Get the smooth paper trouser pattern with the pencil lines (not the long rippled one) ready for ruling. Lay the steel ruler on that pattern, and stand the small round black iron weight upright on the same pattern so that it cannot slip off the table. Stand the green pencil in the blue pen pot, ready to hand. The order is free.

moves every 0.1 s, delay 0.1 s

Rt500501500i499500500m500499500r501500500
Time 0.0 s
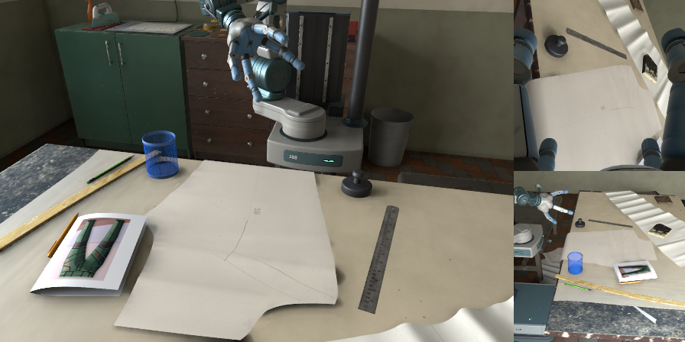C529 R507567492548550428417499444161t500407658i593500658m500593658r407500658e511528587

R505503493500499503500t500512500i488500500m500488500r512500500
R512508482500499507500
R520513470499499515500t500511499i489500499m500489499r511500499
R526516463498499523500t500511499i490500499m500490499r510500499
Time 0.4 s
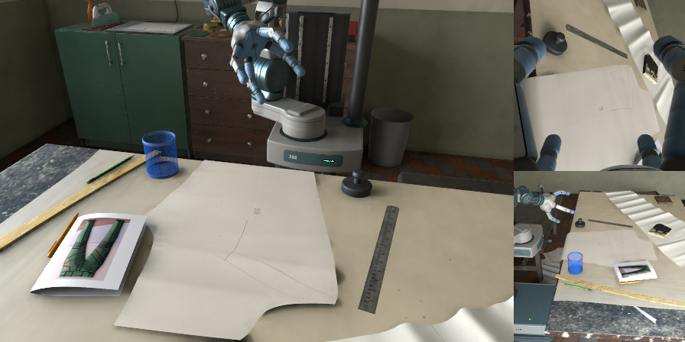C529 R510569487546553429418493443146t500418658i583500658m500583658r417500658e511528587

R527515462498499529500t500512500i489500500m500489500r511500500
R524513466498500530500t500513500i488500500m500488500r512500500e472503505
R522512468500499530500t500513500i488500500m500488500r512500500e469499484
R523513468504497532500t500512500i488500500m500488500r512500500e471496455
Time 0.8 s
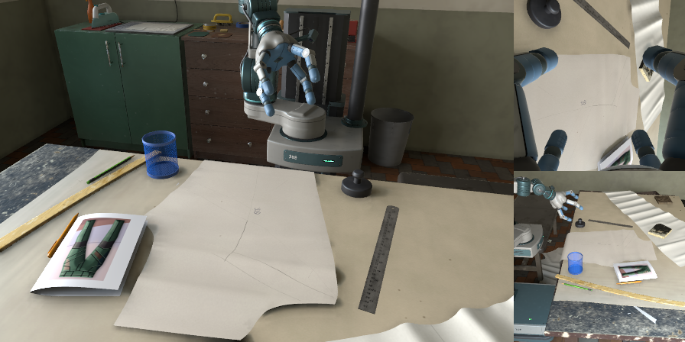C529 R520576471524566428430461441119t500433657i570500658m500570658r430500658e505529590

R525514464508495532500t500512500i488500500m500488500r512500500e481496429
R526515462511493531500t500512500i488500500m500488500r512500500e500498412
R529516461515489527500t500512500i488500500m500488500r512500500e517501406
R531518458518485522500t500512500i488500500m500488500r512500500e529504407
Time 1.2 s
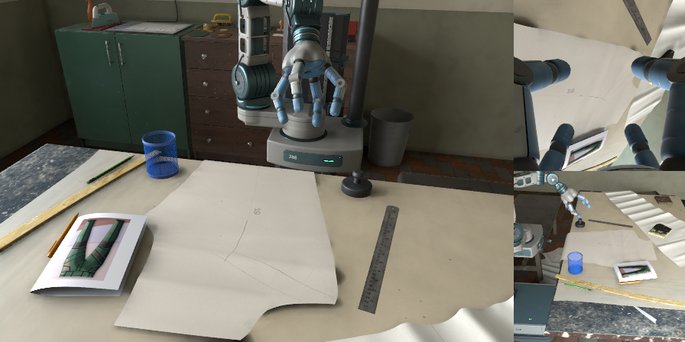C529 R531583455497581441463445426086t500450657i554500658m500554658r446500658e500528555

R531519454519482516500t500512500i488500500m500488500r512500500e535508415
R530520453518479509500t500512500i488500500m500488500r512500500
R529519454518478504500t500505500i488500500m500488500r512500500
R527519454517478502500t500504500i494500500m500494500r506500500
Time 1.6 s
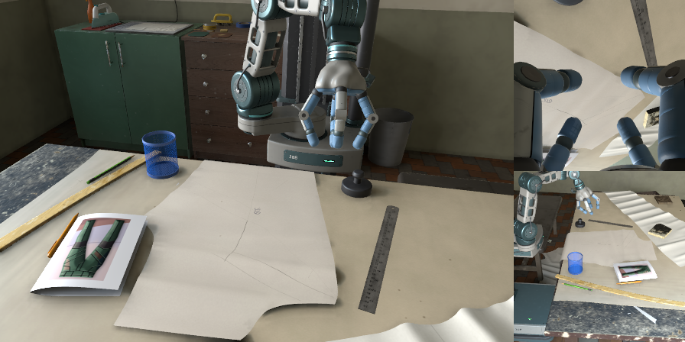C529 R544592437497594465496465407058t500464657i540500658m500540658r460500658e514533522

R528520453516479501500i494500500m500494500r506500500
R528521454515480501500t500505499i494500498m500494498r506500498
R526521456513482502500t500501500i497500500m500497500r503500500
R524523458511485502500
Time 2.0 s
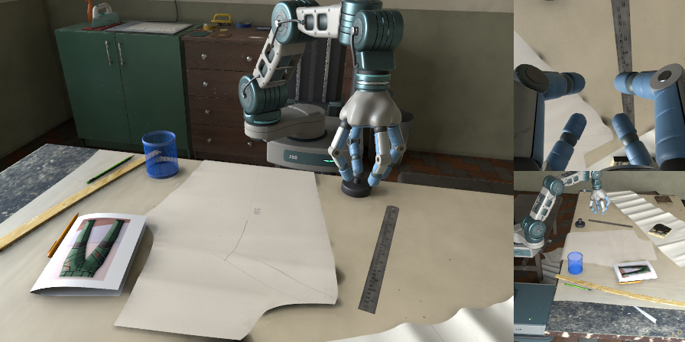C529 R555599420502599485522485403049t500467657i534500657m500534657r466500657e523540499

R520524463509489502500
R513525469507494502500
R508524477504497501500
R502522485502499500500
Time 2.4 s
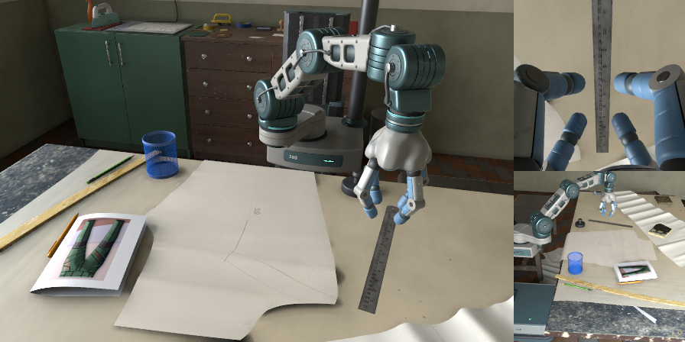C529 R563611405500600500536500407049t500466657i534500658m500534658r466500658e538555472

R498517492
R498509496
hold
hold
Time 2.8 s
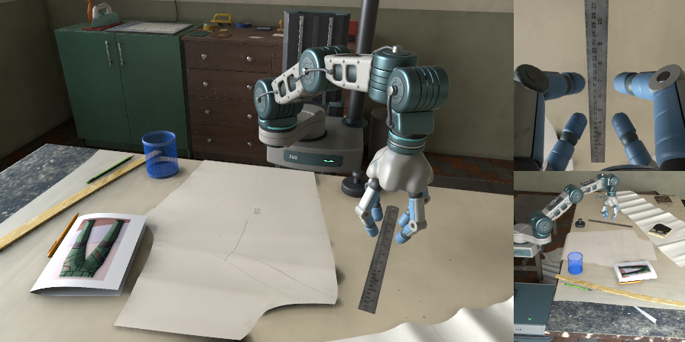C529 R562616403500600500536500407049t500466657i534500658m500534658r466500658e537560469

R500506501
R500513502
R498515502
R498514502
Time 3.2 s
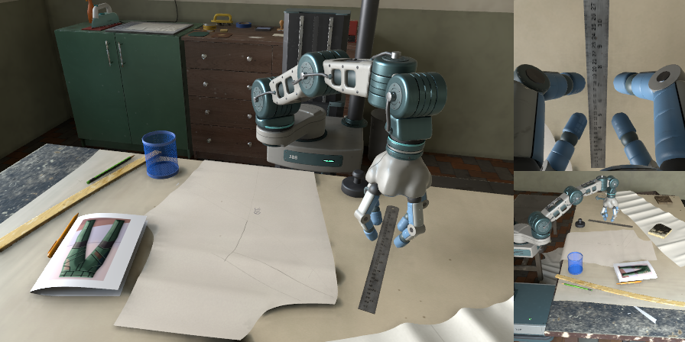C529 R562620404500600500536500407049t500466657i534500658m500534658r466500658e537564470

R500512502
R500509501499501501500
R500504500
R500501501500500500500
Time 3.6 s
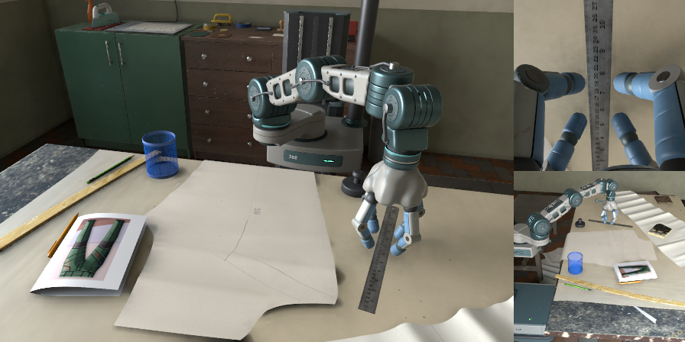C529 R562624404499600499535500406049t500466657i534500658m500534658r466500658e536565471

R500500500
hold
hold
R500501500
R500503500
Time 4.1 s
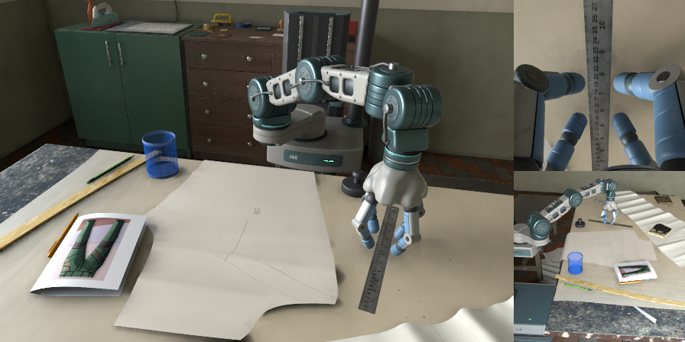C529 R562624404500600500535500406049t500466657i534500658m500534658r466500658e536566471

R500504500
R500505500
R499505500
R500505500
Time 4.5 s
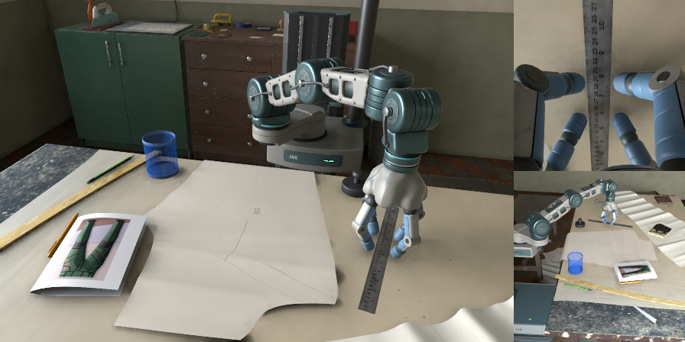C529 R562626404500600500535500406049t500466657i534500658m500534658r466500658e536568471

R500505500
R500500500
Ri501500500
hold
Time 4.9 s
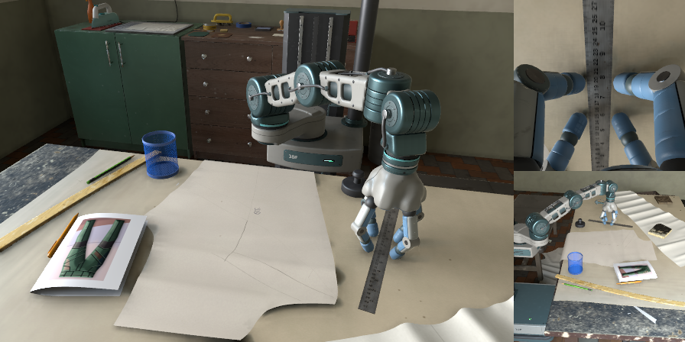C529 R562626404500600500535500406050t500466657i534500658m500534658r466500658e536568471

hold
hold
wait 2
R500503500t500499500
R500506500t500505500i495500500m500495500r505500500
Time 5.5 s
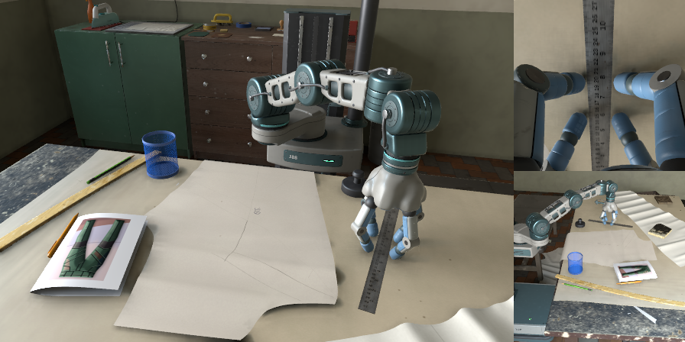C529 R562626404500600500535500406050t500466657i534500657m500534658r466500658e536568471

hold
Rm500495500r505500500
Rt500505500i495500500m500495500r505500500
Rt500505500i495500500m500495500r505500500
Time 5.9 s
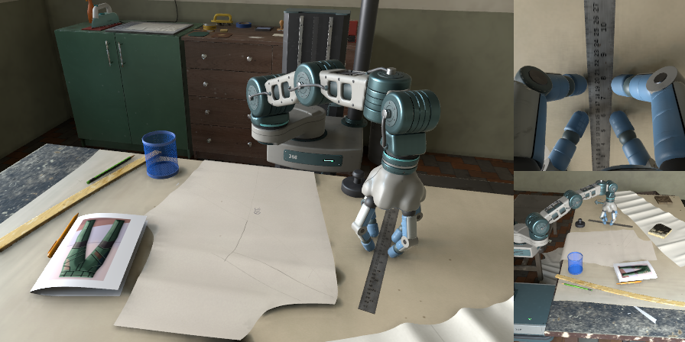C529 R562626404500600500535500406043t500469657i531500657m500530658r470500658e536569471

Rt500505500i495500500m500494500r505500500
R501507499t500505500i495500500m500494500r505500500
Rt500505500i495500500m500495500r505500500
Rt500505500i495500500m500494500r505500500
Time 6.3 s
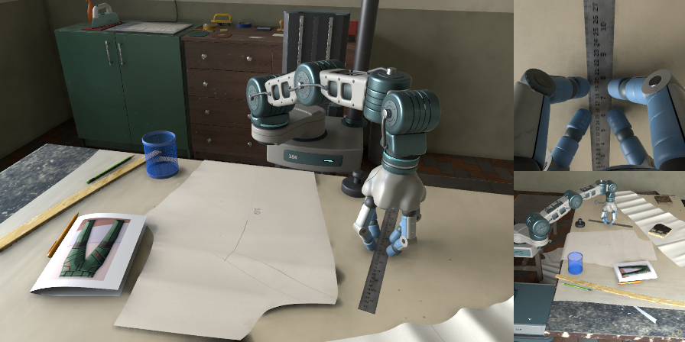C529 R562626404500600500535500406032t500474657i525500657m500525658r475500658e536569471

Rt500505500i495500500m500494500r505500500
R500507499t500503499i495500498m500494498r506500498
Rt500509495i486500493m500485492r515500493
Rt500515492i478500488m500477487r523500487
Rt500517492i475500487m500474486r526500486
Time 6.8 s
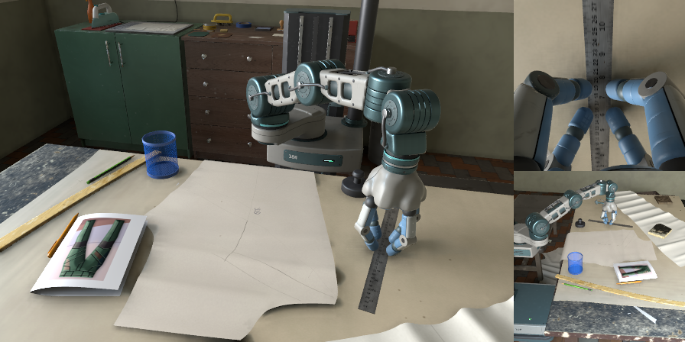C529 R562626404500600499535499406029t500476657i523500658m500524658r476500658e536568471

Ri475500487
hold
hold
R500494499
R498481499
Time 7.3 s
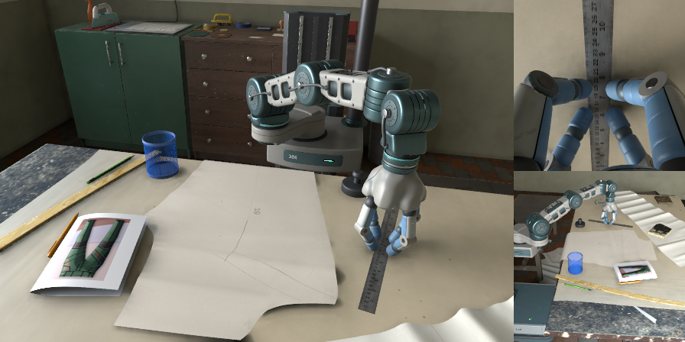C529 R562626404500600499535499406029t500476657i523500658m500524658r476500658e536567471

R489469500
R477467502
R463476502
R453487503
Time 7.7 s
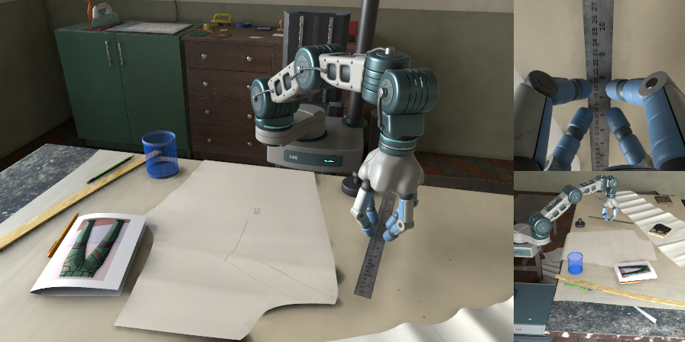C529 R556614404500600499535500406029t500476657i523500658m500524658r476500658e532556473

R448494503
R447498503
R447500503501499500500e471504505
R447500503e471504505
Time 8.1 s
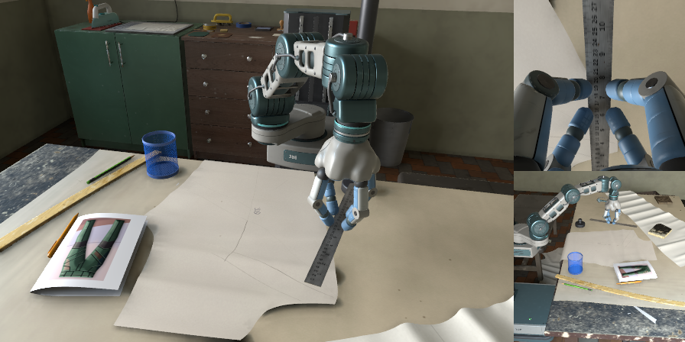C529 R534612405500600500535500407029t500476657i523500658m500524658r476500658e519555476

R447500503e472501505
R447500503e473497506
R447500503e472502504
R448500503
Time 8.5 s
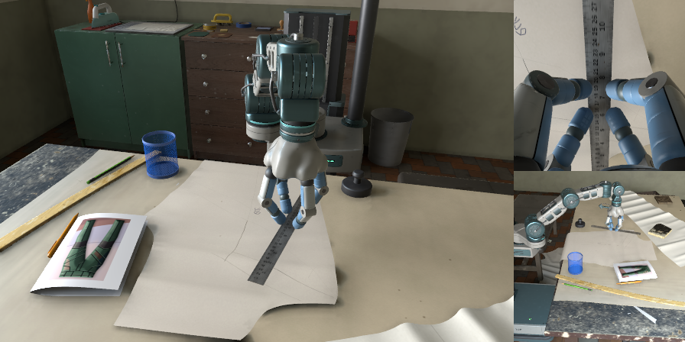C529 R511612406500600500536500407029t500476657i523500658m500524658r476500658e507556478

R448502503
R451505503
R457512502e483498501
R466518502e489494501
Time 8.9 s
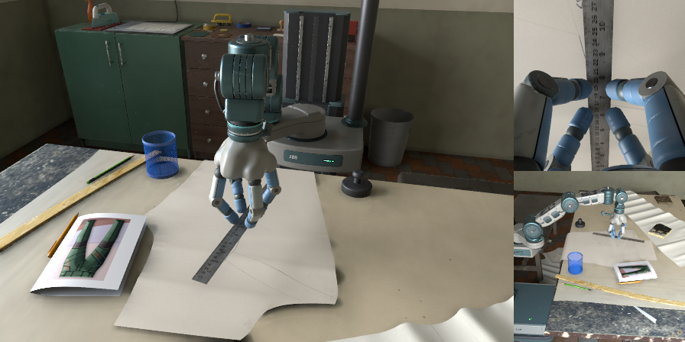C529 R492613407500600500536500407029t500476657i523500658m500524658r476500658e499557478

R480523501
R490524501
R497519501
R500514500
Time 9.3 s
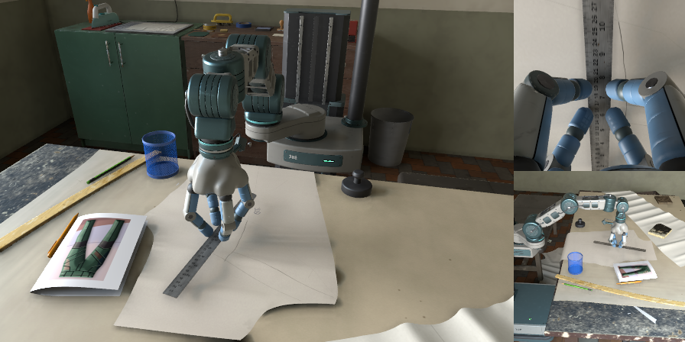C529 R482622408500600501536500407029t500476657i523500658m500524658r476500658e495556479

hold
R500502500
hold
hold
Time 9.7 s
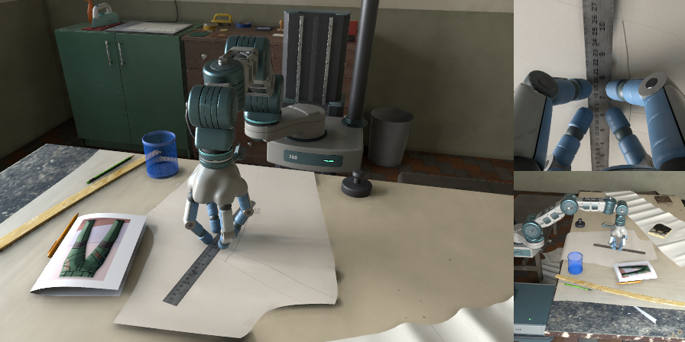C529 R482625408500600500536500407029t500476658i523500658m500524658r476500658e495557479

hold
R500499500t500512494i482500490m500481490r519500490
Rt500503498i495500496m500494496r506500496
R500498500t500497500i504500499m500504499r496500499
R501489500t500496500i505500500m500505499r495500499
R504478501t500495500i506500501m500506500r494500500
R514471508t500498501i503500501m500503501r497500501
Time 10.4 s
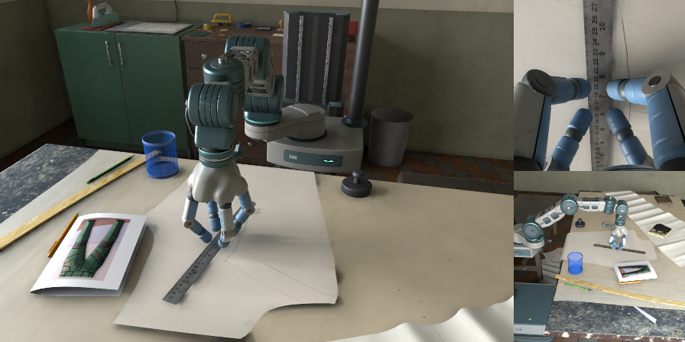C529 R482622408500600500536500407035t500473657i527500657m500527657r473500657e496555479

R525471517500498500500t500499500
R534476525497494500500
R538482528494489500500
R538487529492486500500
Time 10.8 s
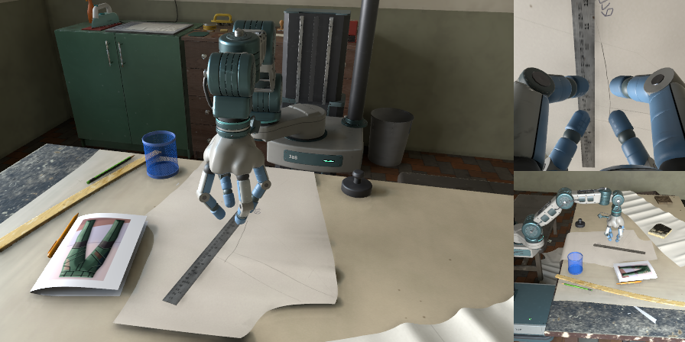C529 R493612415500600497542497409039t500471657i529500658m500529658r471500658e500545492

R537491528492484500500
R535493526492484500500
R533493525492484500500
R532493524492483500500
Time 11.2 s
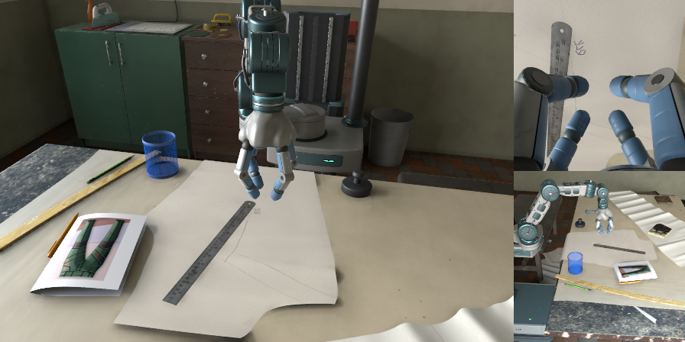C529 R507608425500599486559488420039t500471657i529500658m500529658r471500658e502538506

R531494523492483500500
R531494522492483500500
R531494523493483500500
R532493524494483500500
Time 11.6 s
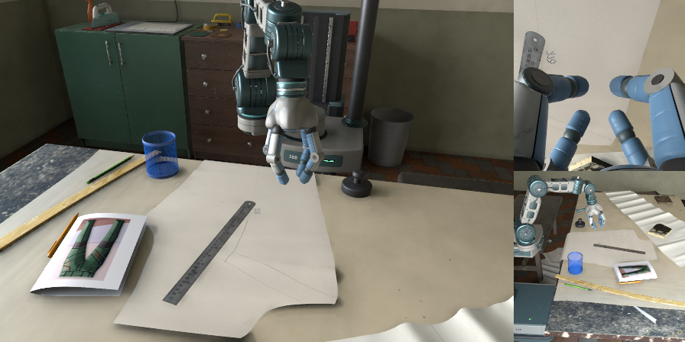C529 R520605435505596474576480439039t500471657i529500658m500529658r471500658e503532522

R533493524495483500500
R536493525496482500500
R538493527498482501500
R538493527500483501500
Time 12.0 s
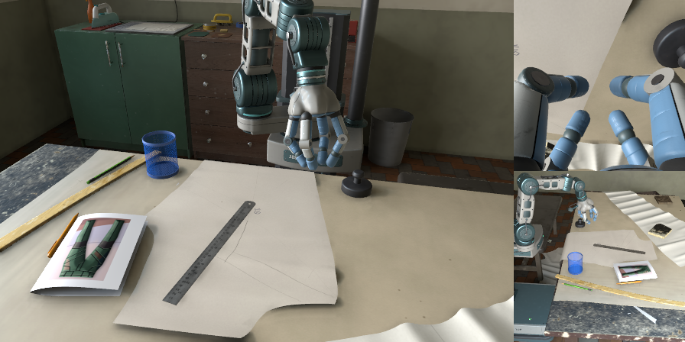C529 R537602447513594468591476465039t500471657i529500658m500529658r471500658e503529535

R537495525500486501500
R534498521500489500500e504501506
R529502517501492499500
R521508510
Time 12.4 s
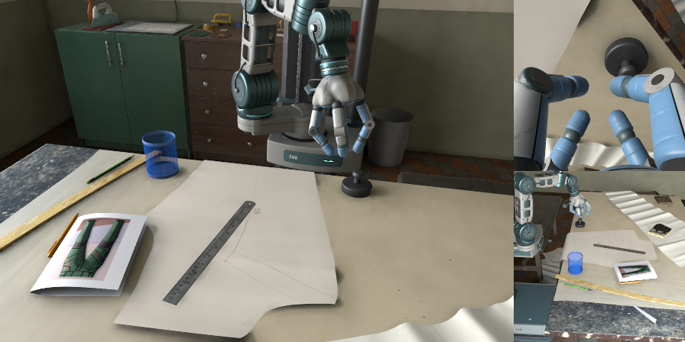C529 R552601457517594470596477483039t500471657i529500658m500529658r471500658e504529537

R513513502501498498500
R506510500
hold
hold
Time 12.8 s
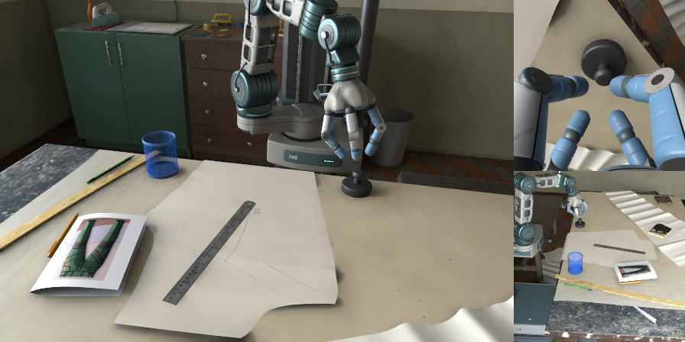C529 R557604458520594472596476486039t500471657i529500658m500529658r471500658e505529536

hold
R502511501
R505523501
R506527499
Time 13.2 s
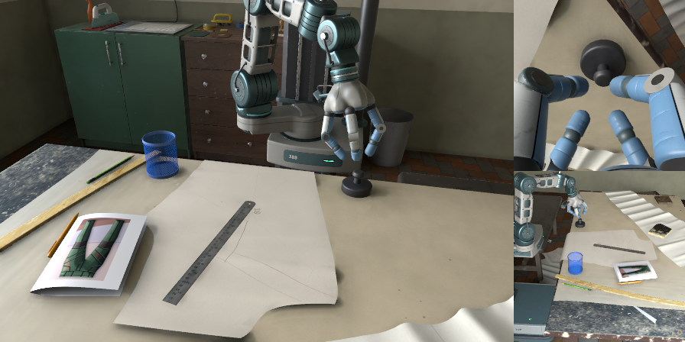C529 R557606459520594472596476486039t500471657i529500658m500529658r471500658e506529536

R506524496
R504519496
R502514496
R501507498
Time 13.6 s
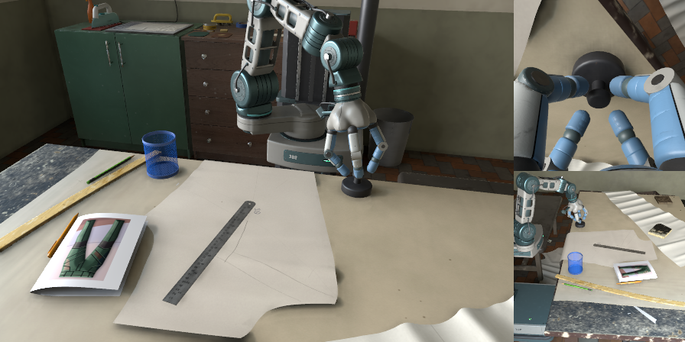C529 R560616457520594472596476486039t500471657i529500658m500529658r471500658e508530532

hold
hold
hold
Rt500504500i495500500m500494500r506500500
hold
